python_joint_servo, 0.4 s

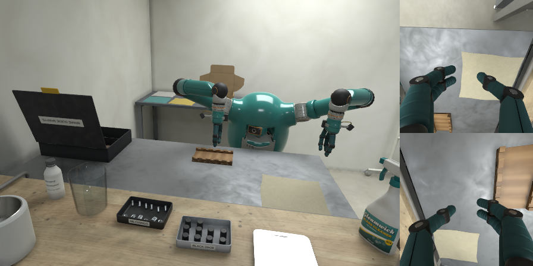R joints 142 77 -92 102 -69 91 54, 518 -223 162, 12 -1 -99, -99 1 -12, 39, tips 0 -29 145, 12 27 147, -12 27 147. L joints 145 80 -98 95 -62 93 43, 513 255 171, 0 -6 -100, 100 -1 0, 38, tips 0 28 146, 12 -27 147, -12 -27 147. Torso joints 371. Base. Camera 1613 -125 621, -92 -15 -36, -17 98 3
right.servo_j([2.470, 1.352, -1.603, 1.772, -1.212, 1.585, 0.935])
right.gripper.move(0.039)
right.move_thumb(0.000, -0.029, 0.145)
right.move_index(0.012, 0.027, 0.147)
right.move_middle(-0.012, 0.027, 0.147)
left.servo_j([2.533, 1.394, -1.718, 1.655, -1.075, 1.623, 0.748])
left.gripper.move(0.038)
left.move_thumb(0.000, 0.028, 0.146)
left.move_index(0.012, -0.027, 0.147)
left.move_middle(-0.012, -0.027, 0.147)
torso.move(0.371)
base.move(0.000, 0.000, 0.000)

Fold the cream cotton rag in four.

right.servo_j([2.455, 1.110, -1.618, 1.624, -1.191, 1.540, 1.024])
right.move_thumb(0.000, -0.028, 0.145)
right.move_middle(-0.012, 0.027, 0.146)
left.servo_j([2.482, 1.317, -1.724, 1.559, -1.097, 1.597, 0.702])
left.gripper.move(0.039)
left.move_thumb(0.000, 0.029, 0.145)
